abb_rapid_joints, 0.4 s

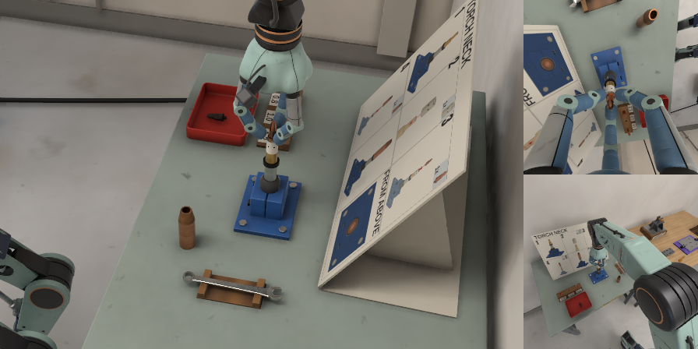R joints 13 27 75 2 69 -140, 540 -122 159, 0 0 -100, -59 80 0, 16, tips 0 -16 147, 14 8 147, -14 8 147. Torso joints 224. Camera 526 -1018 907, 0 73 -68, 100 3 4
MoveAbsJ [12.8,26.5,74.7,2.3,69.2,-139.9], vmax, fine, tool0;
g_MoveTo 16.1;
Set_thumb [0.0,-16.4,146.9];
Set_index [13.6,7.8,146.8];
Set_middle [-14.0,7.8,146.7];
Set_torso [224.4];

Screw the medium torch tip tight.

MoveAbsJ [12.8,26.6,74.6,2.3,69.3,-167.8], vmax, fine, tool0;
g_MoveTo 15.8;
Set_thumb [0.0,-16.4,147.0];
Set_index [13.5,7.7,146.9];
Set_middle [-14.2,7.9,146.8];
